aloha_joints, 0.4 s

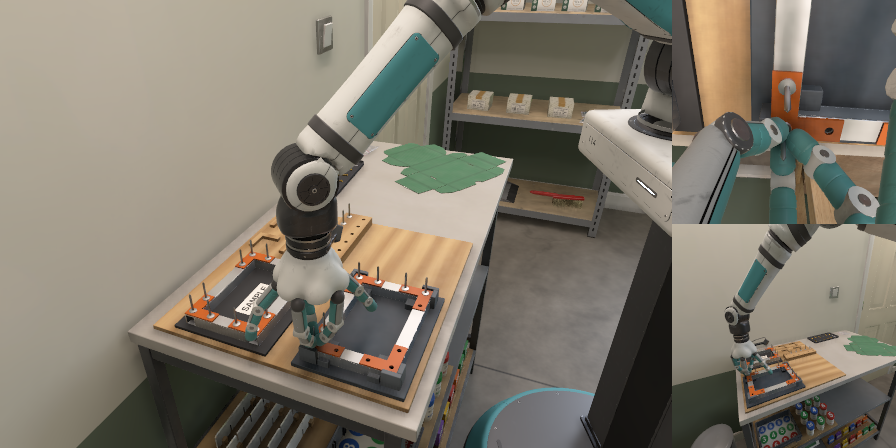R joints -21 53 82 0 45 -86, 639 229 59, 0 0 -100, -31 95 0, 2, tips 0 -9 146, 99 -32 140, 6 6 147, -6 7 147, -89 -29 145. Torso joints 775. Base. Camera 575 779 560, 4 -87 -50, -100 -3 -3
[-0.375, 0.931, 1.427, 0.001, 0.779, -1.509, 0.01, 0.000, -0.009, 0.146, 0.099, -0.032, 0.140, 0.006, 0.006, 0.147, -0.006, 0.007, 0.147, -0.089, -0.029, 0.145, 0.775, 0.000, 0.000, 0.000]

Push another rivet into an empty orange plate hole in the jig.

[-0.374, 0.907, 1.436, 0.001, 0.795, -1.510, 0.08, 0.000, -0.014, 0.146, 0.101, -0.033, 0.139, 0.009, 0.011, 0.147, -0.010, 0.011, 0.147, -0.093, -0.030, 0.143, 0.775, 0.000, 0.000, 0.000]
